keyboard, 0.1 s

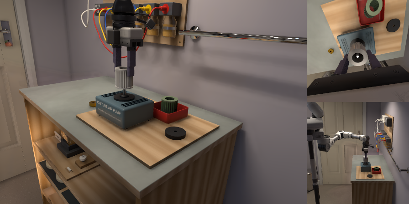R -82 131 614, 0 100 0, 70 0 -72, 52. Camera 294, 1 35 94, 100 -4 0

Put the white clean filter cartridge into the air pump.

> f7 x6
